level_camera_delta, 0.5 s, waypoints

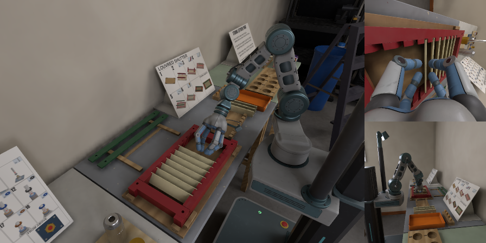R 98 631 668, -41 70 -58, -86 -51 -1, 29, tips 0 -24 157, 24 0 157, 0 24 157, -24 0 158. Base. Camera 696, 0 59 81, 100 -1 0

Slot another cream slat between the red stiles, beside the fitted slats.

R559470591515499489482t500509496i485500494m500486494r515500494 B500500500
